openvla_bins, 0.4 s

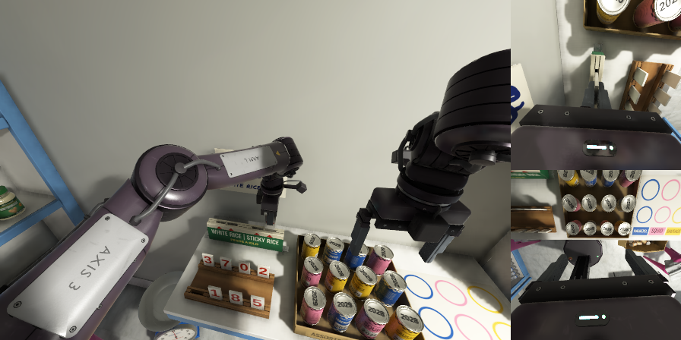R 241 143 349, 0 85 52, 99 6 -10, 110. L 50 169 658, 1 85 53, -21 52 -83, 5. Base. Camera 623, 0 -85 -52

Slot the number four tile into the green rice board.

128 128 128 128 128 128 255 129 130 129 128 128 128 0 128 128 128
